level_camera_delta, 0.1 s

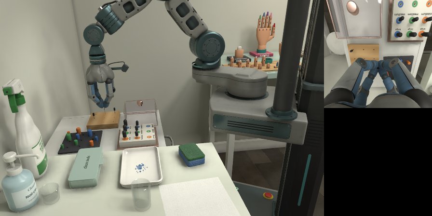R -244 371 932, -1 100 0, -65 0 -76, 2, tips 0 -10 157, 10 0 157, 0 11 158, -11 0 157. Base. Camera 485, -2 40 92, 100 4 0

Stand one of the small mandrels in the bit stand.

R542490468500500499498t500511494i482500489m500482489r517500490
